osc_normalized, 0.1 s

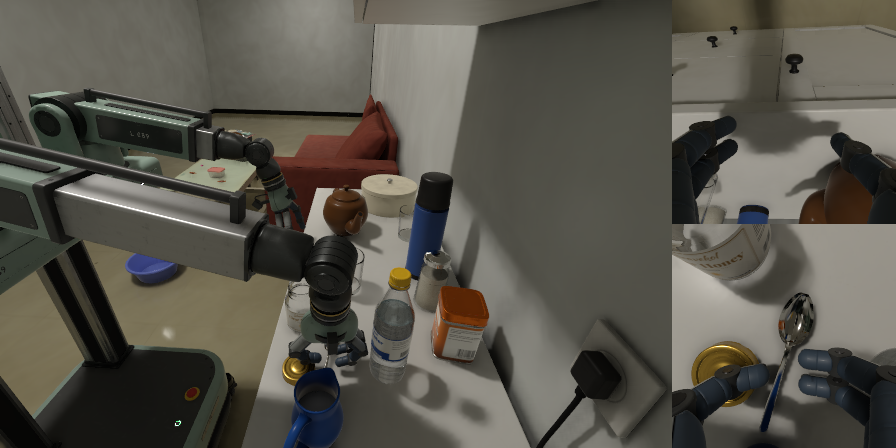R 690 -209 14, -3 17 -98, 98 19 0, 22, tips 0 -20 129, 12 19 131, -12 19 131. L 573 172 47, 35 -3 -93, 9 100 0, 84, tips 0 51 145, 12 -50 147, -12 -50 147. Camera 716 -583 499, -4 87 -48, 100 6 2

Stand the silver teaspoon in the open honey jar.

[-0.007, -0.053, 0.012, -0.053, -0.009, -0.013, 0.64, 0.000, 0.000, 0.000, 0.000, 0.000, 0.000, 0.000, 0.000, 0.000, 0.000, 0.000, 0.000, 0.000, 0.000, 0.000, -0.34, 0.000, 0.000, 0.000, 0.000, 0.000, 0.000, 0.000, 0.000, 0.000]
